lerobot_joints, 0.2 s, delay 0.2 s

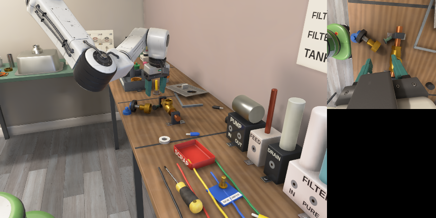R joints -112 -51 77 123 58 -93 -45, 727 13 113, -3 19 -98, 98 20 1, 57. Torso joints 562. Camera 408 -967 497, 31 86 -41, 94 -35 -1
{"j1.pos": -112.3, "j2.pos": -50.7, "j3.pos": 77.0, "j4.pos": 122.5, "j5.pos": 57.7, "j6.pos": -93.2, "j7.pos": -45.0, "grip.pos": 60, "t1.pos": 562.4}

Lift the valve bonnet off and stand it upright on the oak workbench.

{"j1.pos": -122.2, "j2.pos": -55.9, "j3.pos": 65.5, "j4.pos": 125.8, "j5.pos": 42.1, "j6.pos": -99.1, "j7.pos": -44.3, "grip.pos": 70, "t1.pos": 562.4}
